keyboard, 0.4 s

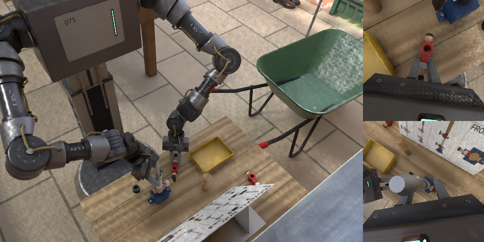R -67 1012 565, 52 85 -8, -16 0 -99, 48. L -5 1146 714, -2 93 -37, -100 0 6, 19. Base. Camera 1169, 2 77 64, 100 -2 0

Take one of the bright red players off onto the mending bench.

R> x39 L> z27
